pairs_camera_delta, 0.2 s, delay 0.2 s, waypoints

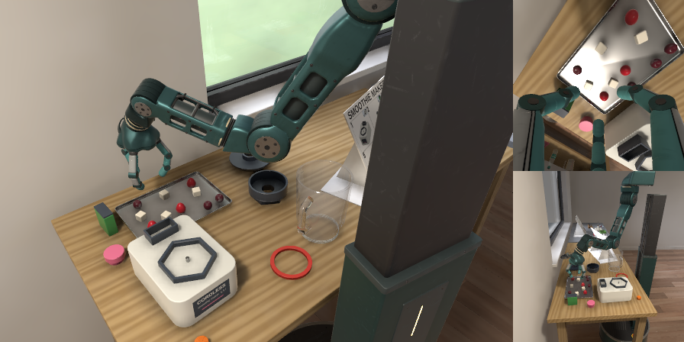R -278 10 1015, 0 81 59, 79 36 -49, 61, tips 0 -39 153, 34 19 153, -34 19 153. Base. Camera 742, -2 -81 -59

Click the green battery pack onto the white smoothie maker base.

position x=-99 y=+49 z=-13 rotation rx=-0.5 ry=-16.6 rz=-5.0 grip=-1 thumb thumb_x=+0 thumb_y=+0 thumb_z=+0 index index_x=+0 index_y=+0 index_z=+0 middle middle_x=+0 middle_y=+0 middle_z=+0 | base forward=+0 left=+0 turn_left=+0.0
